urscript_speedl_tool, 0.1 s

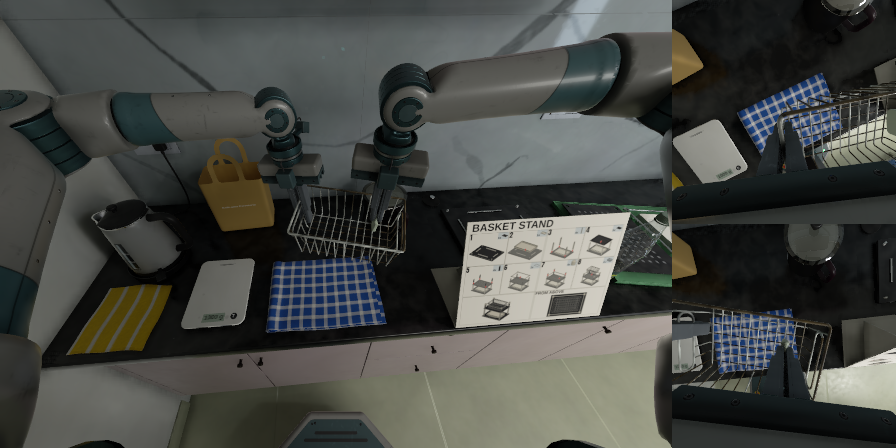R 92 381 396, -2 99 12, 98 4 -17, 3. L -77 431 442, 13 99 0, 97 -12 -20, 5. Base. Head 0 46. Camera 1531, 0 72 69, 100 0 0

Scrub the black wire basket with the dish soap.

speedl(in_tool([0.000, 0.000, 0.000, 0.00, 0.00, 0.00]), a=5) # right
rq_move(255) # right
speedl(in_tool([0.000, 0.000, 0.000, 0.00, 0.00, 0.00]), a=5) # left
rq_move(255) # left
set_base([0.000, 0.000, 0.00])
set_head([0.00, 0.00])
